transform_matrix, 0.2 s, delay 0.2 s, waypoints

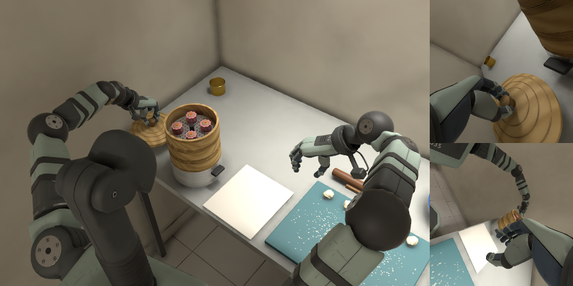R 495 -158 262, -2 14 -99, -8 99 14, 34, tips 13 16 104, 18 62 106, 3 63 105, -11 63 102. L 640 413 91, 0 0 -100, -97 26 0, 15, tips 12 -24 105, 20 -52 106, 5 -52 105, -8 -34 53. Base. Camera -144 -306 1022, 60 37 -72, 46 -89 -7
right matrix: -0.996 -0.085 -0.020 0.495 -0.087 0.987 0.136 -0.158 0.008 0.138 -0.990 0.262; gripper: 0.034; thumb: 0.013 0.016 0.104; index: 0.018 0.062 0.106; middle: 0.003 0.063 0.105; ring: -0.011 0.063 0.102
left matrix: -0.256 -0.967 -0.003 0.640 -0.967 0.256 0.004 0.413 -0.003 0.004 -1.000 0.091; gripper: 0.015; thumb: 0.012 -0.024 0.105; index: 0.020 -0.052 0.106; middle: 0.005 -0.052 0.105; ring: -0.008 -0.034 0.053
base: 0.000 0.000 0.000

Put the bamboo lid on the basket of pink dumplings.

right matrix: -0.997 -0.082 -0.015 0.495 -0.083 0.987 0.135 -0.160 0.004 0.136 -0.991 0.261; gripper: 0.035; thumb: 0.013 0.015 0.105; middle: 0.003 0.063 0.106
left matrix: -0.256 -0.967 -0.007 0.641 -0.967 0.256 -0.002 0.411 0.004 0.007 -1.000 0.190; gripper: 0.001; thumb: 0.014 -0.036 0.101; index: 0.019 -0.045 0.104; middle: 0.005 -0.046 0.103; ring: -0.008 -0.034 0.050
